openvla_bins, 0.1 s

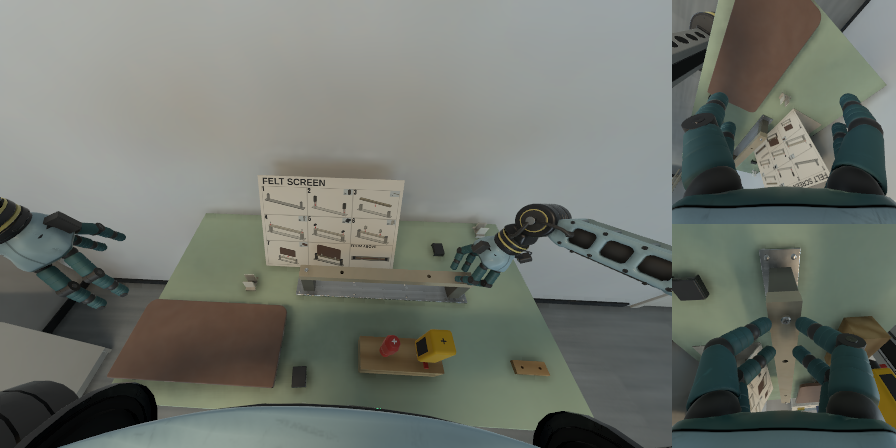R 340 132 599, -30 63 71, -6 74 -68, 24, tips 19 -20 131, 19 20 131, -19 18 131, -19 -18 131. L -415 77 408, 15 54 83, -53 -66 53, 112, tips 19 66 131, 19 -66 131, -19 -66 131, -19 66 131. Base. Camera 679, 0 -63 -78

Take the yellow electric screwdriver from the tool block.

128 128 128 128 128 128 49 128 128 128 128 128 128 128 128 128 128 128 128 128 128 128 128 128 128 255 128 128 128 128 128 128 128 128 128 128 128 128 128 128 128
